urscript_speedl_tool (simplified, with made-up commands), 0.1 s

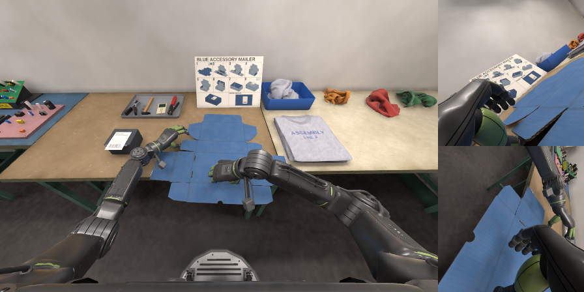R 28 526 292, 15 94 30, -98 10 17, 70, tips 15 4 124, 21 89 125, 4 89 125, -12 90 122, -27 91 108. L -177 545 539, 47 67 57, -42 74 -52, 50, tips 15 -14 124, 21 -79 125, 4 -80 125, -13 -80 122, -27 -82 109. Base. Head 0 48. Camera 583, 0 74 67, 100 0 0

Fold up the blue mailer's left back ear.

right: speedl(in_tool([-0.204, 0.061, 0.064, -0.21, 0.09, -0.14]), a=5)
right: rq_move(69)
right: set_thumb([0.000, 0.000, 0.000])
right: set_index([0.000, 0.000, 0.000])
right: set_middle([0.000, 0.000, 0.000])
right: set_ring([0.000, 0.000, 0.000])
right: set_little([0.000, 0.000, 0.000])
left: speedl(in_tool([0.000, 0.000, 0.000, 0.00, 0.00, 0.00]), a=5)
left: rq_move(122)
left: set_thumb([0.000, 0.000, 0.000])
left: set_index([0.000, 0.000, 0.000])
left: set_middle([0.000, 0.000, 0.000])
left: set_ring([0.000, 0.000, 0.000])
left: set_little([0.000, 0.000, 0.000])
set_base([0.000, 0.000, 0.00])
set_head([0.00, 0.00])
